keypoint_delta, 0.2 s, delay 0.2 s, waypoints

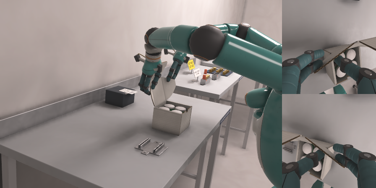R 162 307 1352, -34 90 -26, 20 34 92, 17, tips 0 -17 144, 12 16 145, -12 20 146. L 66 308 1164, 3 91 42, 61 -35 71, 21, tips 0 19 146, 12 -17 146, -12 -20 147. Base. Camera 1355, 3 28 96, 100 -9 0

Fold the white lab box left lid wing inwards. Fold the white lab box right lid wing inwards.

R518488458477502534520507517t500499501i500502500m500501500 L543488509461502503502508473t500505499i500495500m500498499 B500500500
